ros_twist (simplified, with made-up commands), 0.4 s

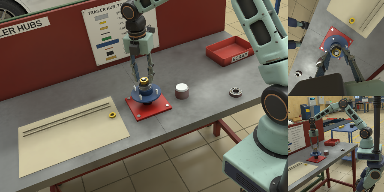R 559 102 999, 1 1 -100, 85 53 1, 48. Base. Camera -215 567 1619, 68 -39 -62, -59 -80 -13

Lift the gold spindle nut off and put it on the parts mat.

twist: {linear: {x: 0.001, y: 0.000, z: -0.002}, angular: {x: 0.00, y: 0.00, z: -2.10}}
gripper: {position: 0.048}
cmd_vel: {linear: {x: 0.000, y: 0.000}, angular: {z: 0.000}}
